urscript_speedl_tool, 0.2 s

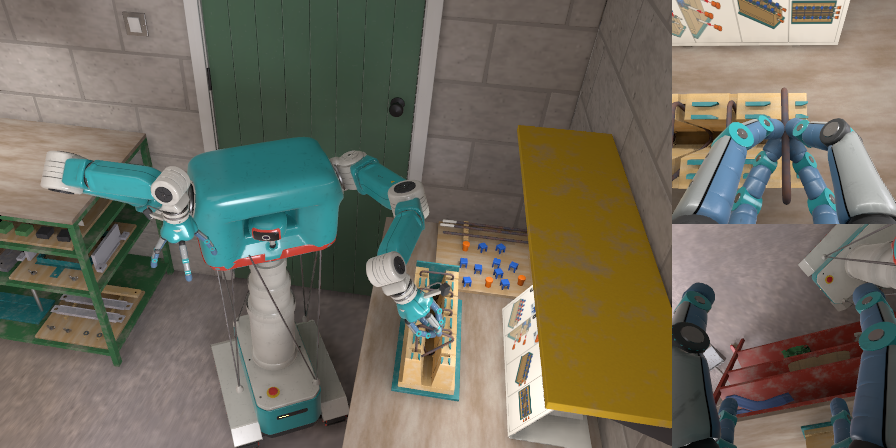R -358 998 1116, 0 100 0, 95 0 33, 126, tips 0 -73 123, 72 0 123, 0 72 123, -72 0 123. L 247 1085 965, 58 81 -11, 43 -42 -80, 4, tips 0 11 123, 9 0 123, 0 -6 122, -8 0 122. Base. Camera 1287, 1 62 78, 100 -1 0

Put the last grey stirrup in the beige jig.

speedl(in_tool([0.000, 0.000, 0.000, 0.00, 0.00, 0.00]), a=5) # right
rq_move(0) # right
set_thumb([0.000, 0.000, 0.000]) # right
set_index([0.000, 0.000, 0.000]) # right
set_middle([0.000, 0.000, 0.000]) # right
set_ring([0.000, 0.000, 0.000]) # right
speedl(in_tool([-0.058, -0.060, 0.111, 0.00, 0.00, 0.00]), a=5) # left
rq_move(255) # left
set_thumb([0.000, 0.000, 0.000]) # left
set_index([0.000, 0.000, 0.000]) # left
set_middle([0.000, 0.000, 0.000]) # left
set_ring([0.000, 0.000, 0.000]) # left
set_base([0.000, 0.000, 0.00])
